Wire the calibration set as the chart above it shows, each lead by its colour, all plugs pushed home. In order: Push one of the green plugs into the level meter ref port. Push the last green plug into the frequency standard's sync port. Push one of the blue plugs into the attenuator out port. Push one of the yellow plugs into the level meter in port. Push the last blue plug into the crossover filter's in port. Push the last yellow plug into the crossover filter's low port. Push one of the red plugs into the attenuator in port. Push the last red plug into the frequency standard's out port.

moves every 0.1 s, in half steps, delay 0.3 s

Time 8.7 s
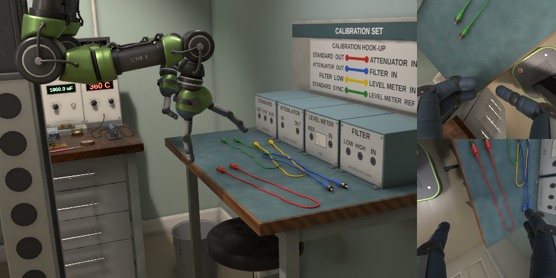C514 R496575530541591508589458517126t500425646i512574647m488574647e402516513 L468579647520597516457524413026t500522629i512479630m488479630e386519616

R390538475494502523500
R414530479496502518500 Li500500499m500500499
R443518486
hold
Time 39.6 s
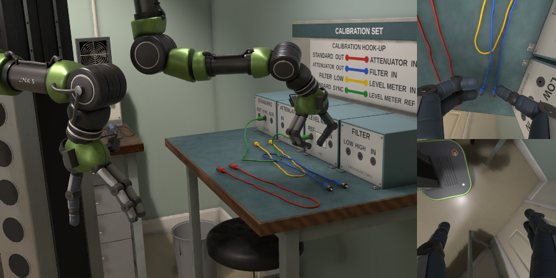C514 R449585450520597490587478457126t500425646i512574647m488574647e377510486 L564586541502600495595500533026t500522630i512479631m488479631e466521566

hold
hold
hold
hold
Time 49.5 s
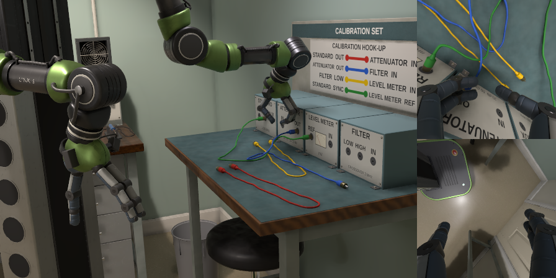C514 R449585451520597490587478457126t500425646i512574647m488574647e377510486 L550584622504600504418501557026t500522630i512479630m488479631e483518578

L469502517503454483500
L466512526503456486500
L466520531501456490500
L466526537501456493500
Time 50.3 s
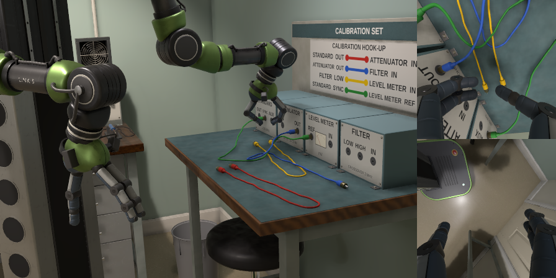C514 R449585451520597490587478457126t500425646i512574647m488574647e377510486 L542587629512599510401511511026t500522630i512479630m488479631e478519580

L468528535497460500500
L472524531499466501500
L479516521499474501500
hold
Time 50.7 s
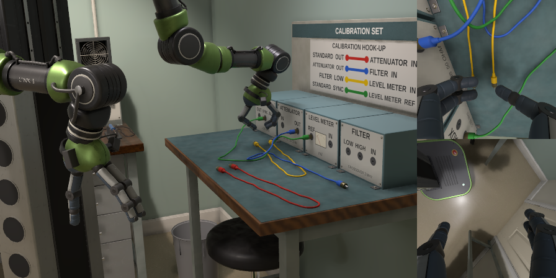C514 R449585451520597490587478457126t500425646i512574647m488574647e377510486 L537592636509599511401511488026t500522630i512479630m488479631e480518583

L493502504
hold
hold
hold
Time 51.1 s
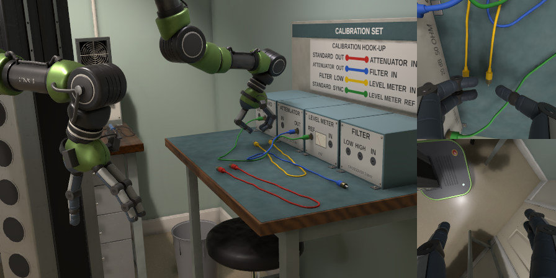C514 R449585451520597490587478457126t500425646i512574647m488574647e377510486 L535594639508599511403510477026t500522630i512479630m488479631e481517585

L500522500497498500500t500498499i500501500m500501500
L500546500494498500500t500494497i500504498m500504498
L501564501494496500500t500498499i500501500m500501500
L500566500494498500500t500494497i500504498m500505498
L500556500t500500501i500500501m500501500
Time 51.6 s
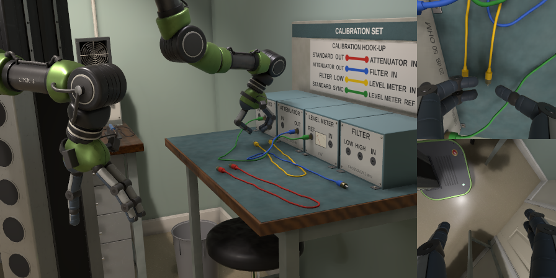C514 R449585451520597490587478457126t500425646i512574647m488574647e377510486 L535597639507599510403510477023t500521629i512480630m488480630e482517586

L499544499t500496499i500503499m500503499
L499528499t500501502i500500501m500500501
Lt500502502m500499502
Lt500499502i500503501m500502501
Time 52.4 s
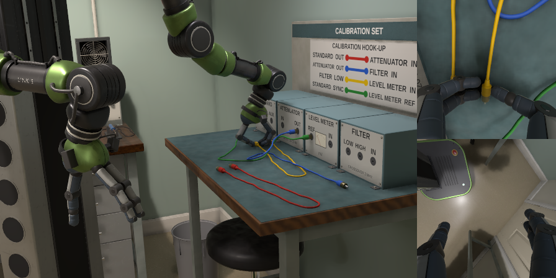C514 R448585450520597490587477457126t500425646i512574647m488574647e377510486 L535607639507599508403508475013t500514627i512485630m488484631e487514591

Lt500503502i500505500
Lt500497499i500504498m500505498
Lt500490494i500507495m500510495
L500506497t500485491i500510493m500513493
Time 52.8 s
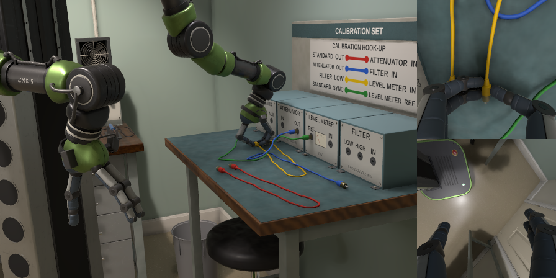C514 R448585450520597490587477457126t500425646i512574647m488574647e377510486 L535607639507599508403509475010t500515628i512488631m488486631e487514591

L501488499500508500500m500511494
L500468497500518500500t500488494
L504444487501530501500i500510494
L507426476500538503500m500512494
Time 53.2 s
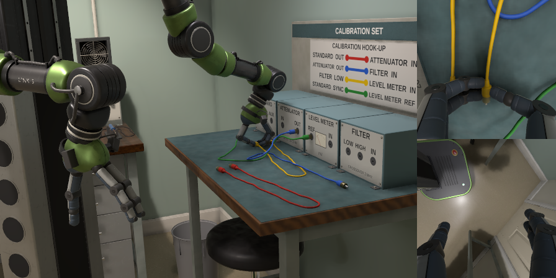C514 R449585451520597490587478457126t500425646i512574647m488574647e377510486 L535607639507599507403509477006t500512625i512490629m488488629e486515590

L515418459500544503500
L521416445500548503500
L525426435501550499500
L528436429503552497500
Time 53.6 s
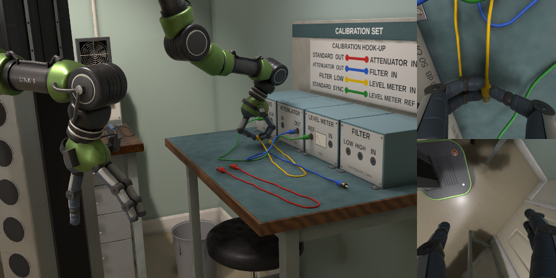C514 R449585451520597490587478457126t500425646i512574647m488574647e377510486 L536598636507600506401508493006t500512626i512490629m488488630e482517586

L529454419503552497500t500488493
L535468411501552499500
L539482401500552503500
L543490397500552506500
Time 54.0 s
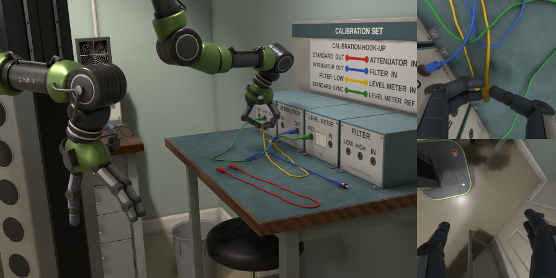C514 R449585451520597490587478457126t500425646i512574647m488574647e377510486 L540588626509599505402508520006t500512626i512490629m488488630e477519579

L545496392499552507500
L545498389500552508500
L545500389499552507500
L545500392500552506500
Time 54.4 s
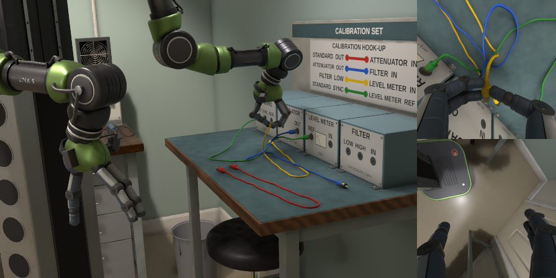C514 R449585451520597490587478457126t500425646i512574647m488574647e377510486 L546586611508600503411506546006t500512626i512490629m488488630e476520574

L543500394500552503500
L543498394500554503500
L545500398501552501500
L545502406501550501500
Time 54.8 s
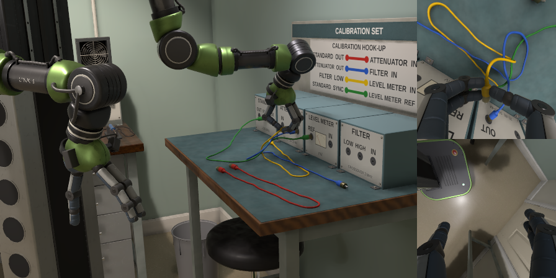C514 R449585451520597490587478457126t500425646i512574647m488574647e377510486 L553586594505600502427503568006t500512626i512490629m488488630e478519571

L545510423501548501500
L546518442500544503500
L548524463501542501500
L548528477500538500500
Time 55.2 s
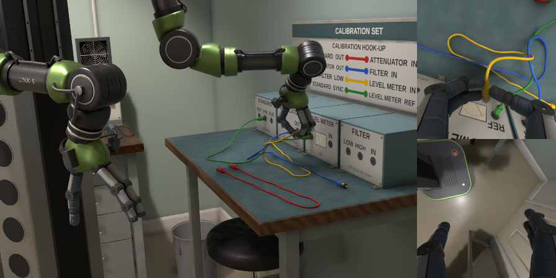C514 R449585451520597490587478457126t500425646i512574647m488574647e377510486 L560587579504600501448501585006t500512626i512490629m488488630e481519567

L545530486500534500500
L540528491500528500500
L528520494500520500500
hold
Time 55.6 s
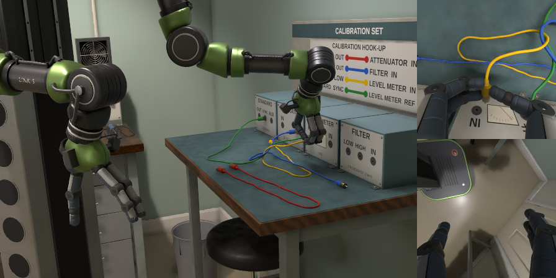C514 R449585451520597490587478457126t500425646i512574647m488574647e377510486 L567591574504600501467500594006t500512626i512490629m488488630e487517565

hold
hold
L497498500
hold
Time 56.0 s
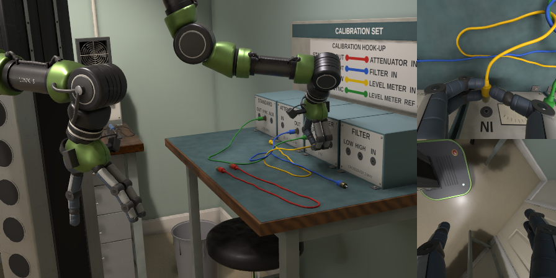C514 R449585451520597490587478457126t500425646i512574647m488574647e377510486 L571594573503600501475500597006t500512626i512490629m488488630e490516565

L499498501
L506498506501498496500
L514498508501496493500
L520498511503496492500
L523498511
L524498513
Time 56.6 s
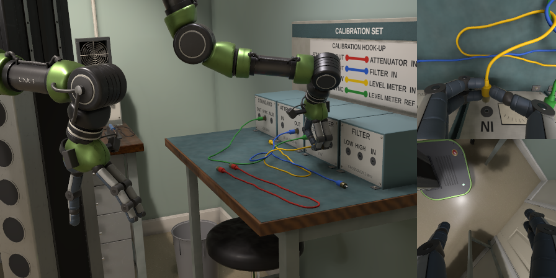C514 R449585451520597490587478457126t500425646i512574647m488574647e377510486 L571593574504600501475500597006t500512626i512490629m488488630e490516565

L527498513
L530498513
L533496513
L530496513
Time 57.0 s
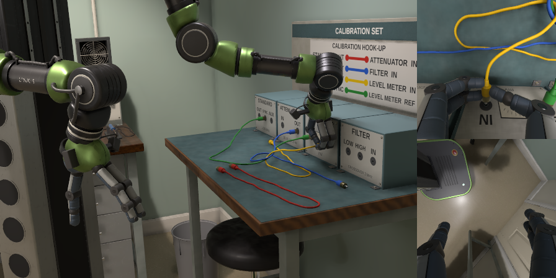C514 R449585451520597490587478457126t500425646i512574647m488574647e377510486 L575594575507600502473500596006t500512626i512490629m488488630e493515565

L523496508
L508496503
L499496499
L496496499
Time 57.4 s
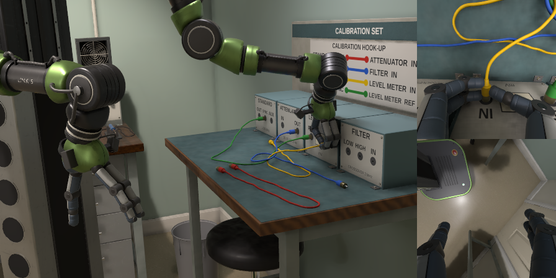C514 R448585450520597490587477457126t500425646i512574647m488574647e377510486 L577594576507600502473500596006t500512626i512489630m488488630e496513565

L496496499
hold
hold
hold
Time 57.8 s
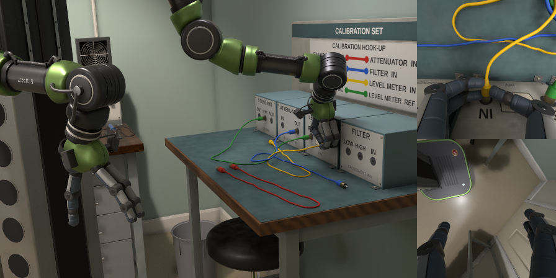C514 R449585451520597490587478457126t500425646i512574647m488574647e377510486 L577594576507600502473500596006t500512626i512489630m488488630e495514565

hold
Lt500492496i500506496m500508495
Lt500502500i500498499m500499498
Lt500508503i500492501m500493500
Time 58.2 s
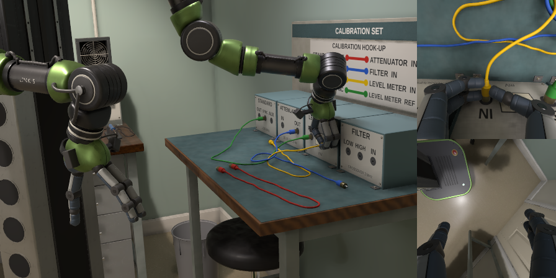C514 R449585451520597490587478457126t500425646i512574647m488574647e377510486 L577593576507600502473500596006t500512626i512489630m488488630e495514565

Lt500509503i500491501m500493500
Lt500509503i500492501m500493501
L497500500t500504501i500496500m500497500
Lt500501500i500499500m500499500
L496496499t500501500i500499500m500499500
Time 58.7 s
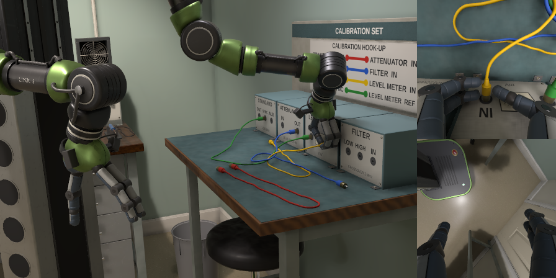C514 R449585451520597490587478457126t500425646i512574647m488574647e377510486 L577593576507600502473500596022t500520629i512481631m488481630e494514565

L487476496500510500500
L477454489500520500500
L469446478500534500500
L467448465500542500500
L466458455500550500500
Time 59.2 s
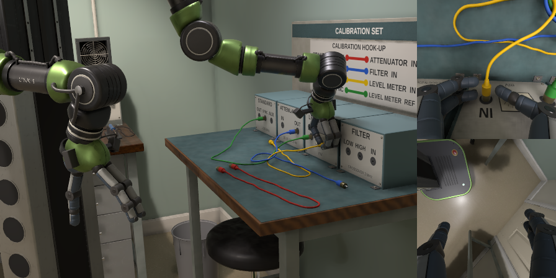C514 R449585451520597490587478457126t500425646i512574647m488574647e377510486 L576592576507600502475500597026t500522630i512480630m488480630e492515565

L470466451500552500500
L479476448501554501500
L488482443500554500500
L500490441500554500500
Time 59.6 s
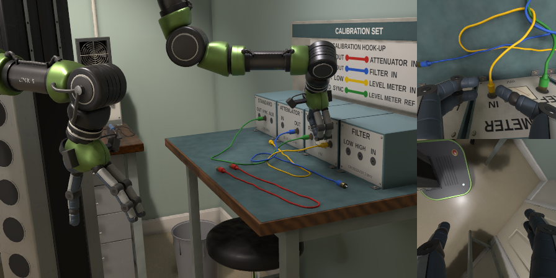C514 R449585451520597490587478457126t500425646i512574647m488574647e377510486 L571584571508600500497500600026t500523630i512479630m488479630e482518565

L505498438500554500500
L511500438500554500500
L512502436500554500500
L512504436500554500500
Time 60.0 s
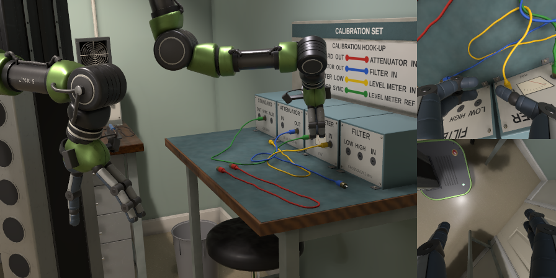C514 R449585450520597490587478457126t500425646i512574647m488574647e377510486 L570582562507600498525500597026t500523630i512479630m488479630e477520564

L511508438500554500500
L511514441500552500500
L511518446500550500500
L510524450500548500500
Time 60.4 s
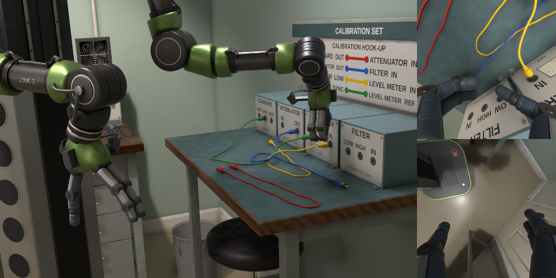C514 R449585450520597490587478457126t500425646i512574647m488574647e377510486 L572583552506600497551500586026t500523630i512479630m488479630e477520563

L508528455500546500500
L508530455500544500500
L508530455499544499500
L510532456499544499500
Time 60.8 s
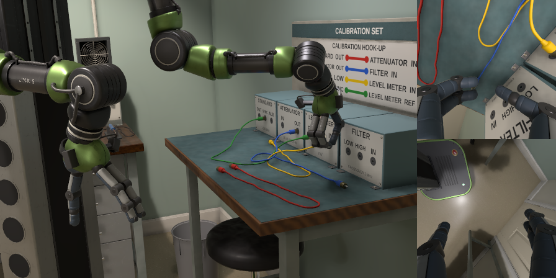C514 R449585450520597490587478457126t500425646i512574647m488574647e377510486 L573586544504600496572500570026t500523630i512479630m488479630e477519562

L510532459499544499500
L510528465500538500500
L507524470500532500500
L504514482500522500500
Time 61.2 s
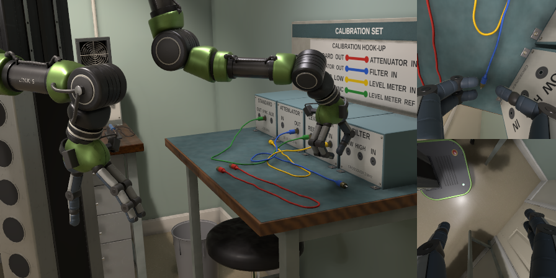C514 R449585450520597490587478457126t500425646i512574647m488574647e377510486 L575591536503600495587500549026t500523630i512479630m488479630e478519561

hold
hold
hold
hold
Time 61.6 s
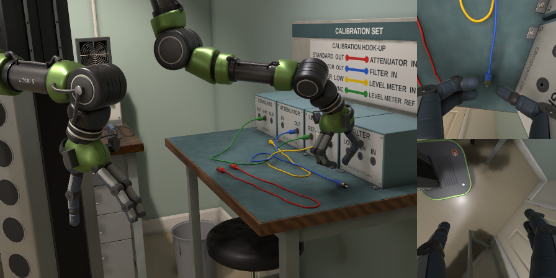C514 R449585450520597490587478457126t500425646i512574647m488574647e377510486 L576594533502600495593500536026t500523630i512479630m488479630e480519560

L500522503500498500500
L503546503500496500500t500497499i500502500m500502500
L503564503t500498500
L503566503499496499500t500497498i500502499m500502499
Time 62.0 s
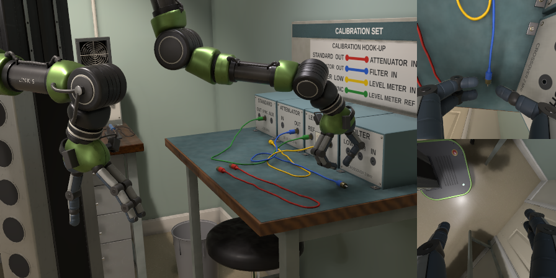C514 R449585450520597490587478457126t500425646i512574647m488574647e377510486 L576595532502600495594500535026t500523630i512479630m488479630e480519560

L501558501t500500501i500500501m500500501
L499544501i500500501
L497528500500500500500t500500501i500500501m500500501
L497514500
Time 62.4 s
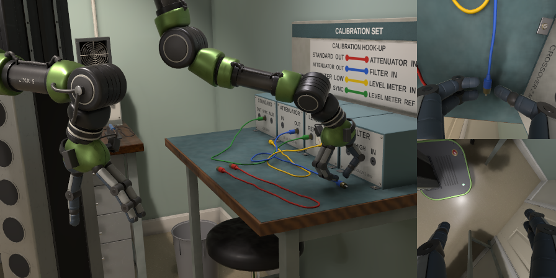C514 R449585450520597490587478457126t500425646i512574647m488574647e377510486 L577604533502600494593500537022t500520629i512481630m488481630e484517558

hold
Lt500496501i500505500m500506500
hold
Li500505500
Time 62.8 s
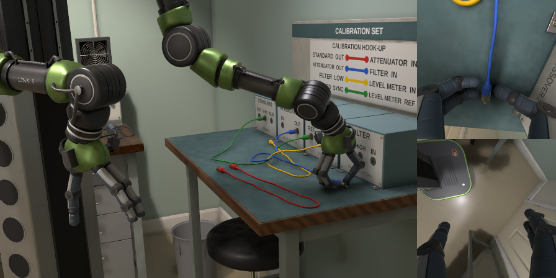C514 R449585451520597490587478457126t500425646i512574647m488574647e377510486 L577607533503600495593499537022t500520629i512481631m488481631e486517558

Lt500496500i500505500m500506499
Lt500496501i500505500m500506500
Lt500496501i500505500
Lt500501501i500505500m500500499
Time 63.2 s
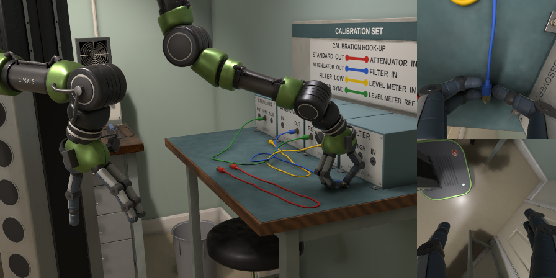C514 R449585451520597490587478457126t500425646i512574647m488574647e377510486 L578607533503600495593499537013t500517629i512486630m488487631e486517558

Lt500498499i500502499m500503498
L492510500t500491495i500506496m500508495
Lt500485491i500509494m500512493
L493498501497494503500t500484490i500510494m500513493
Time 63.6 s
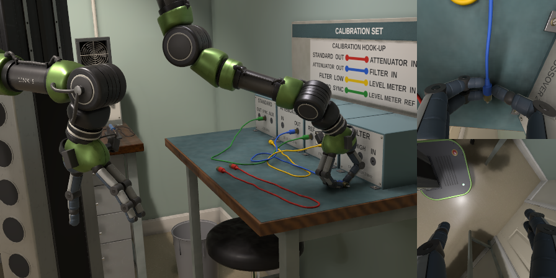C514 R449585451520597490587478457126t500425646i512574647m488574647e377510486 L577607533503600495593499537010t500517629i512490631m488489631e486517558

L493478501497486503500
L494462500497476506500
L499452496497466506500i500510494
L500454494496460507500
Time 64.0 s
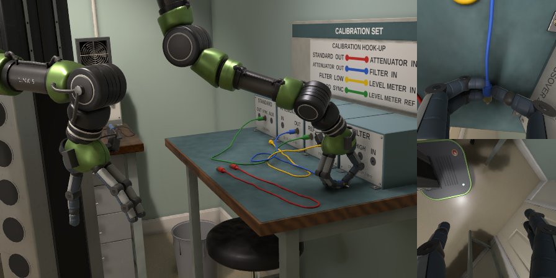C514 R449585450520597490587478457126t500425646i512574647m488574647e377510486 L577606533502600494591501540006t500514627i512490629m488490630e485517558

L501464490496454507500
L501472490496450507500
L503478489494448509500
L500480489493446507500
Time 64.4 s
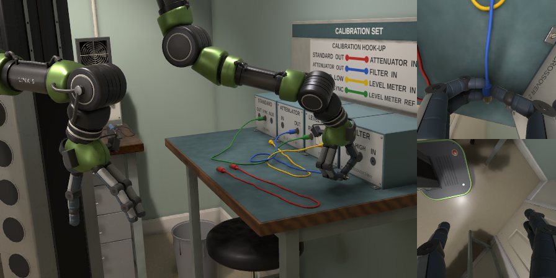C514 R449585450520597490587478457126t500425646i512574647m488574647e377510486 L577601532500600492583504556006t500514627i512490629m488490630e486517557

L500480489493446507500
L500480489492448506500
L501478487493448504500
L500480489492448506500
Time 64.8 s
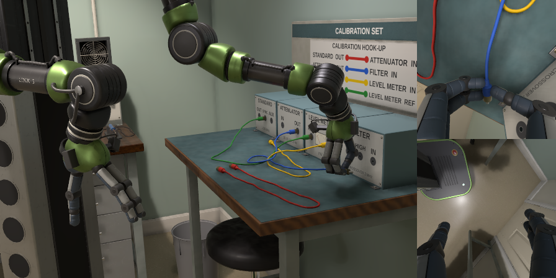C514 R449585450520597490587478457126t500425646i512574647m488574647e377510486 L577598530499599489564509576006t500514627i512490629m488490630e490515555

L500480489492448506500
L500480489490448504500
L500482489492448503500
L500482489492446503500
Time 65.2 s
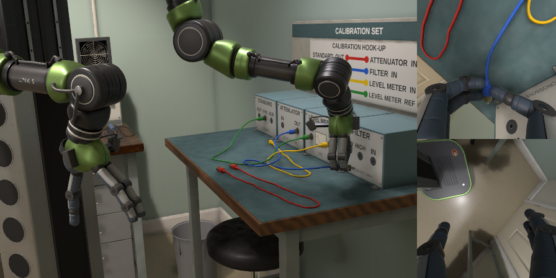C514 R449585450520597490587478457126t500425646i512574647m488574647e377510486 L577594528500599484538515591006t500514627i512490629m488490630e494513553

L501482490492448503500
L507486493490450501500
L514492500492454500500
L524500504492458500500
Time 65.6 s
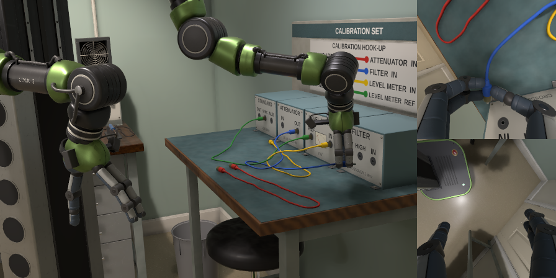C514 R449585450520597490587478457126t500425646i512574647m488574647e377510486 L578592526504598480511519597006t500514627i512490629m488490630e496512552

L531506511494460500500
L534510514494464500500
L534510514494468500500
L526508511496476499500
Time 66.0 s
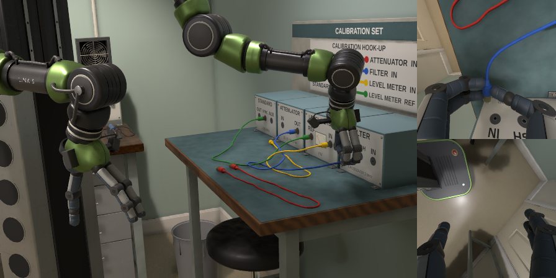C514 R449585450520597490587478457126t500425646i512574647m488574647e377510486 L581592526508597477491523597006t500514627i512490629m488490630e500510552

L516504507
L507502504499492499500
hold
hold
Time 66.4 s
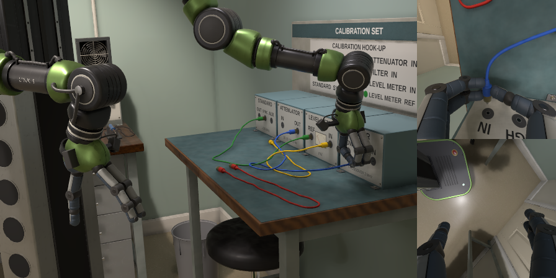C514 R449585450520597490587478457126t500425646i512574647m488574647e377510486 L586593528512597477477526594006t500514627i512490629m488490630e506507552

hold
L507498504500502497500
L516496507501504493500
L523496511
L526496511
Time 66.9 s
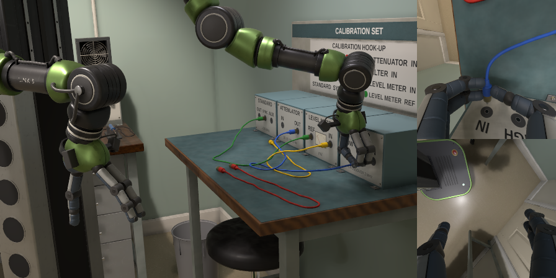C514 R449585450520597490587478457126t500425646i512574647m488574647e377510486 L586594528512596476476526594006t500514627i512490629m488490630e507506552

L526498511
L528498511
L531498511
L533498513
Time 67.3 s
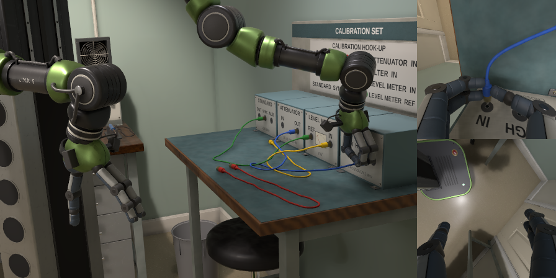C514 R449585450520597490587478457126t500425646i512574647m488574647e377510486 L590593529515596477479526594006t500514627i512490629m488490630e509505551

L530496513
hold
L507496504
L497496500
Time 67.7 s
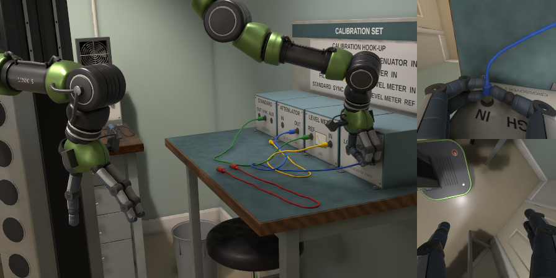C514 R448585450520597490587477457126t500425646i512574647m488574647e377510486 L593593530514596477479526594006t500513627i512490629m488490630e514501551

L496496499
L496496499
hold
hold
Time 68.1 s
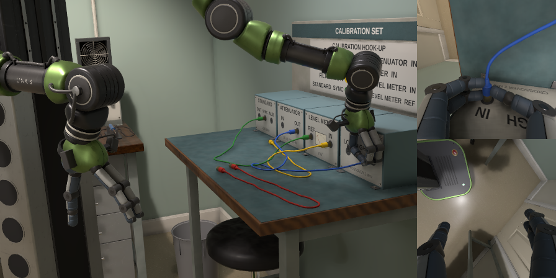C514 R448585450520597490587478457126t500425646i512574647m488574647e377510486 L593593530515596477479526594006t500513627i512490629m488490630e512503551

hold
hold
Lt500490494i500508495m500510494
Lt500496498i500503498m500504498
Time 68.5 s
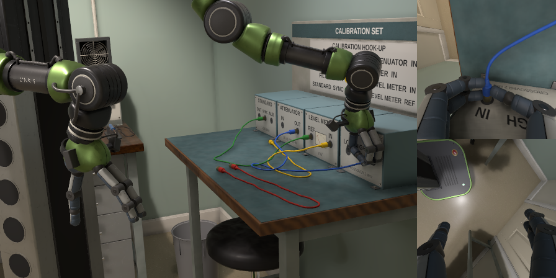C514 R449585451520597490587478457126t500425646i512574647m488574647e377510486 L593593530515596477479526594006t500513627i512490629m488490631e511503551

Lt500501500i500499500m500499500
Lt500502500i500498500m500498500
Lt500503500i500497500m500497500
Lt500504500i500496500m500496500
Lt500506501i500493501m500493500
hold
Lt500501502
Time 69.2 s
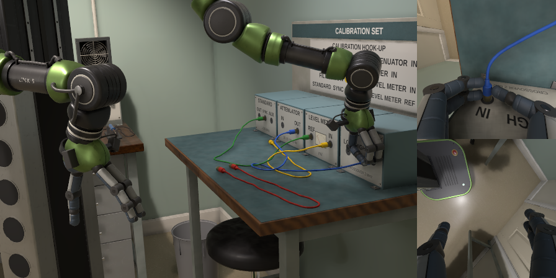C514 R449585451520597490587478457126t500425646i512574647m488574647e377510486 L593593530515596477479526594012t500517627i512488630m488487631e511503551

hold
L496496501t500500501i500497500m500498500
L484476499500492500500t500501500
L469452500500482500500
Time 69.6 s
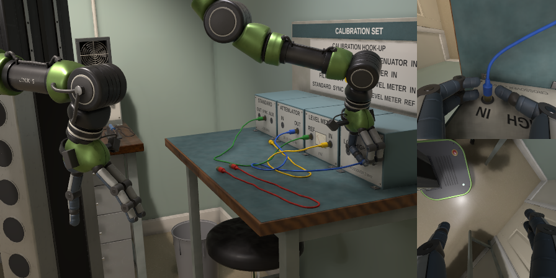C514 R449585450520597490587478457126t500425646i512574647m488574647e377510486 L593593530515596477479526594022t500521629i512482631m488481631e511503551

L442436516500470500500
L420434541500460500500
L413450577499454501500
L418468605499452501500
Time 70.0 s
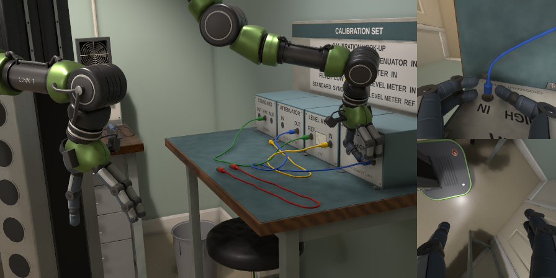C514 R449585450520597490587478457126t500425646i512574647m488574647e377510486 L589588530516596478472526592025t500522629i512479631m488480631e506507553

L430486625499452501500
L438496636499452501500
L444500639499452501500
L445500640499452501500
